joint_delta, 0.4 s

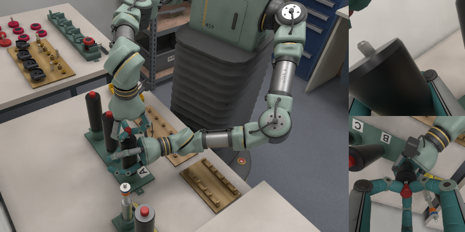R joints 96 -7 -97 36 -115 110 121, 629 23 234, 0 0 -100, 41 91 0, 13, tips 0 -15 130, 12 6 130, -12 7 131. L joints 58 25 -90 81 -49 -37 -136, 680 -5 146, 83 -56 0, -56 -83 0, 30, tips 0 -14 123, 19 -14 147, -28 -14 147. Torso joints 327. Base. Camera 1047 434 871, -61 -39 -69, -59 81 7

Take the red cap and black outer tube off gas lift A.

R508499499498502509494487t500515489i480490482m521488481 L498500500499497500503506t500486487i499516498m497508499 B500500500
